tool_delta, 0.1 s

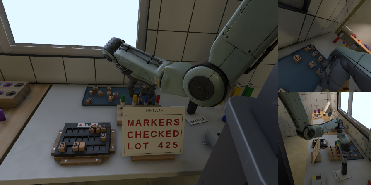R 42 427 634, 0 100 0, 96 0 30, 9, tips 22 36 129, 23 76 131, 8 52 89, -13 49 79. Base. Camera 470, 4 54 84, 100 -8 0

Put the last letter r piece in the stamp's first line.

R500500495500500500499t500501500i500500500m500500500r500500500 B500500500
